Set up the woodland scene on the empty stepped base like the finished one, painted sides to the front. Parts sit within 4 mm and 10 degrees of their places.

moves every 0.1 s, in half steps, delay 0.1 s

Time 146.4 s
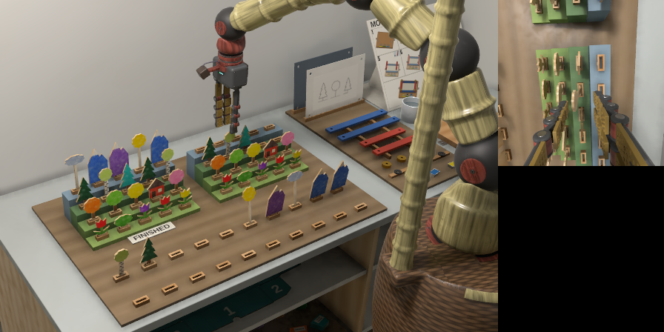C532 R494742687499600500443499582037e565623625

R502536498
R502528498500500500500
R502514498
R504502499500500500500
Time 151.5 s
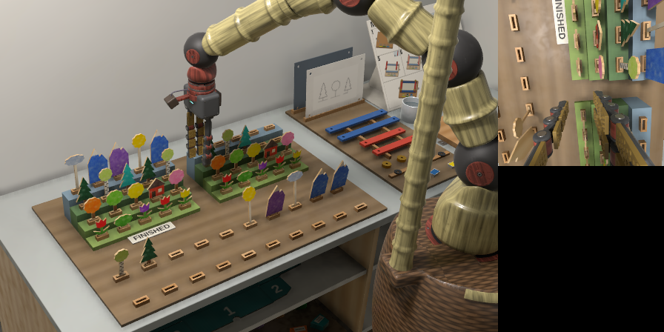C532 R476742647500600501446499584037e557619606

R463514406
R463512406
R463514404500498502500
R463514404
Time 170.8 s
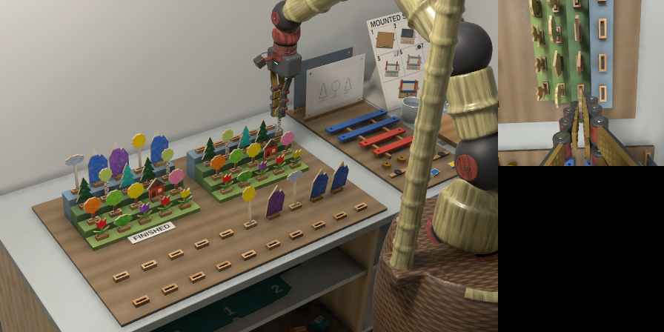C532 R529745712499600500442499582003e581621637

hold
hold
R502504498
R504512499
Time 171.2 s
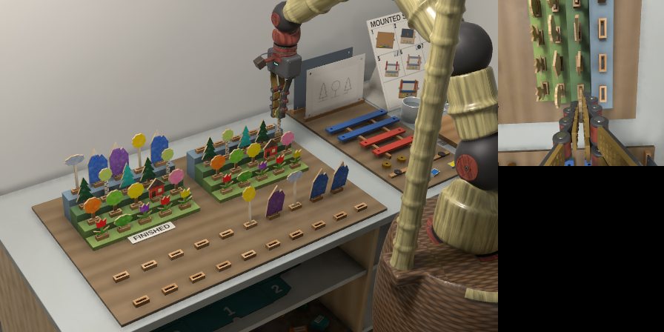C532 R529745712499600500442499582003e581621637

R504516499
R502514498
R502510498
R502504498
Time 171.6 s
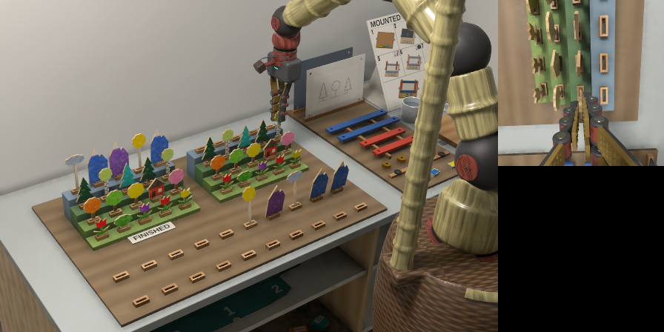C532 R530748712499600500442499582003e581623639

R502500498500506500500
R502498498500512500500
R502498498502510500500
hold
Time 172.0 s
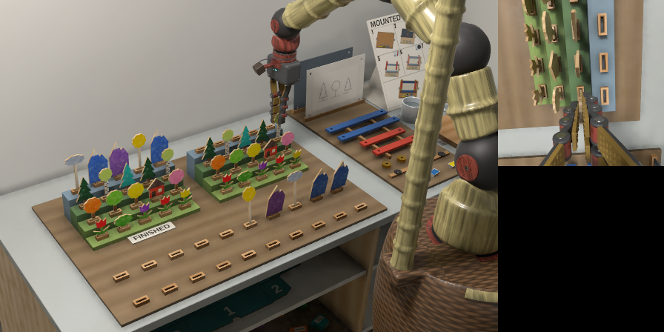C532 R530749712499600500446500584003e580624639

hold
R502496498
R502496498500502500518
hold
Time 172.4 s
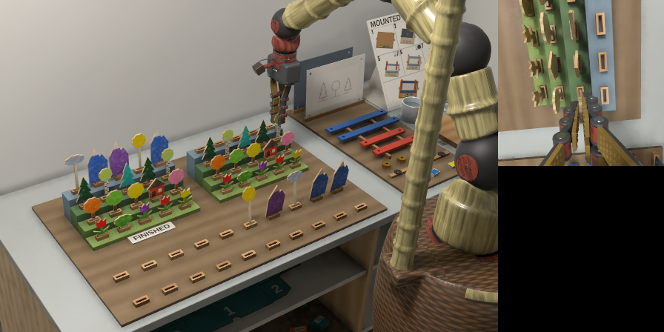C532 R530749712499600501447499585003e580623639

hold
hold
hold
hold
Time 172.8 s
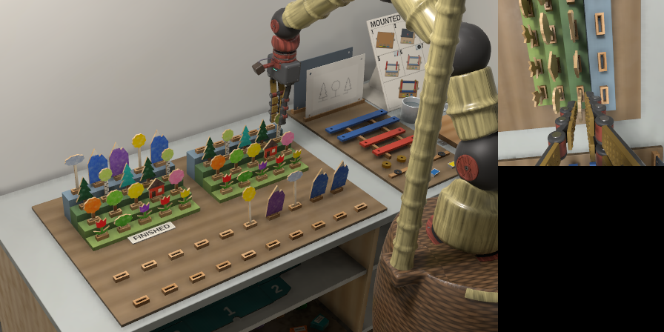C532 R529749712499600501448499585016e580623639

hold
hold
R502494498
R502488498
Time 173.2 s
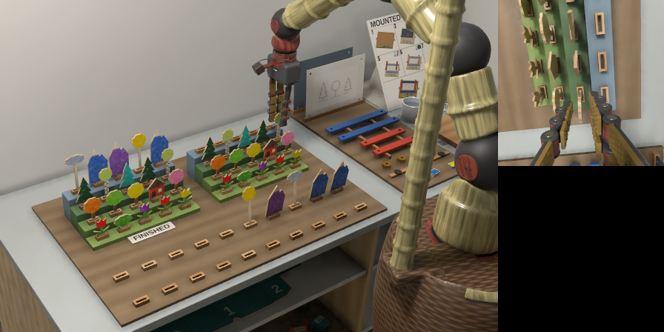C532 R529749712499600501448499585024e580623639

R502478498500500502513
R504466499
R504456499
R502460498
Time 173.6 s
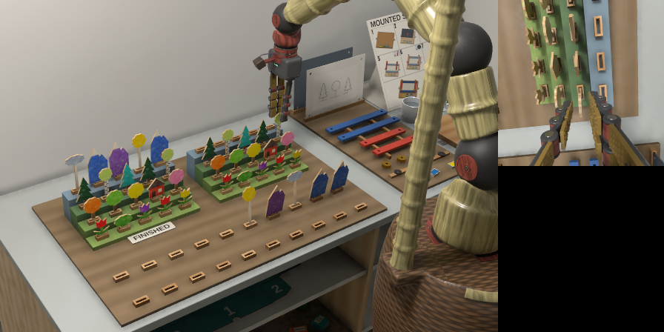C532 R530745712499600500448499585024e581621637

R502474498
R502488498
Re489504512
R502496498
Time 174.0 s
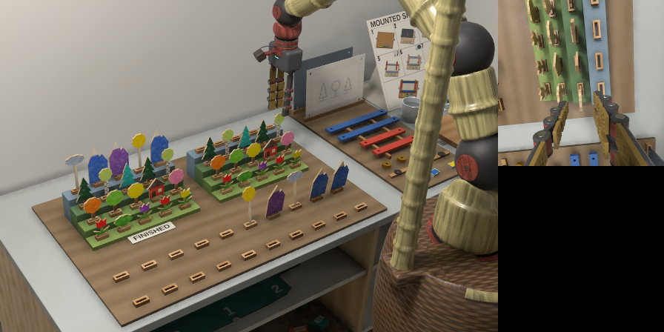C532 R530740712499600500448499585037e582619636

hold
hold
hold
R504492489500498500505
R507488475
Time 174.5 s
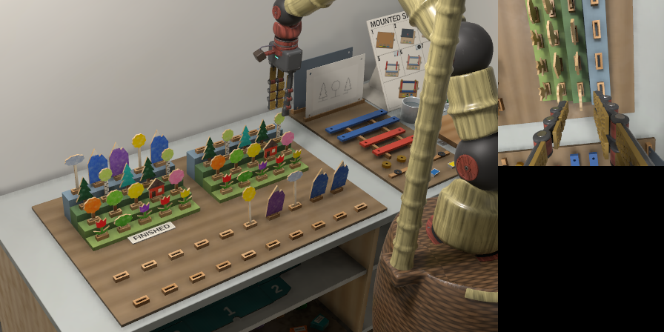C532 R530740712499600500448499585037e582619636

R511488449
R514492425500498500500
R516500407
R517508401500498500500
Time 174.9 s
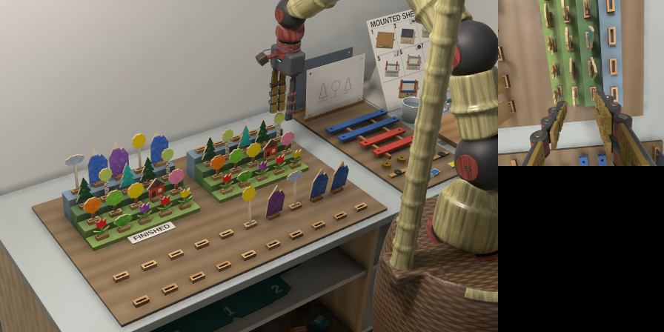C532 R531739702499600500446499584042e584613630

R519516400
R519520400498498500500
R519522400498496500500
R517522401
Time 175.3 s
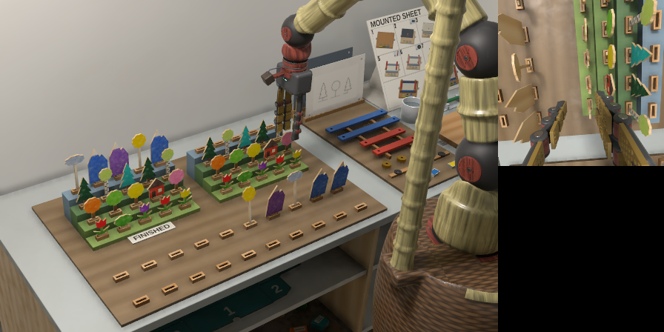C532 R534743681499600501445499584042e587606618

R517520403498498500500
R518518408498498500500
R517514422
R513510439498498500500
